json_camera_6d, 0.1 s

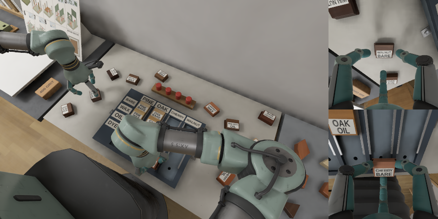R -50 176 580, 8 50 86, 51 72 -47, 45, tips 0 -33 147, 30 19 147, -19 12 144. L -327 -88 729, 2 47 88, 79 53 -30, 67, tips 0 41 147, 36 -20 146, -36 -21 147. Base. Camera 655, -2 -47 -88
{"right": {"position": [-0.050, 0.176, 0.580], "rotation": [0.858, -0.474, 0.196, 0.507, 0.722, -0.471], "gripper": 0.045, "thumb": [0.000, -0.033, 0.147], "index": [0.030, 0.019, 0.147], "middle": [-0.019, 0.012, 0.144]}, "left": {"position": [-0.327, -0.088, 0.729], "rotation": [0.614, -0.702, 0.362, 0.789, 0.535, -0.302], "gripper": 0.067, "thumb": [0.000, 0.041, 0.147], "index": [0.036, -0.020, 0.146], "middle": [-0.036, -0.021, 0.147]}, "base": [0.000, 0.000, 0.000]}

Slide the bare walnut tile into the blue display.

{"right": {"position": [-0.052, 0.176, 0.583], "rotation": [0.858, -0.475, 0.196, 0.508, 0.724, -0.467], "gripper": 0.030, "thumb": [0.000, -0.020, 0.143], "index": [0.018, 0.004, 0.141], "middle": [-0.014, 0.010, 0.142]}, "left": {"position": [-0.327, -0.088, 0.728], "rotation": [0.613, -0.702, 0.362, 0.790, 0.534, -0.301], "gripper": 0.067, "thumb": [0.000, 0.041, 0.147], "index": [0.035, -0.021, 0.147], "middle": [-0.036, -0.020, 0.147]}, "base": [0.000, 0.000, 0.000]}
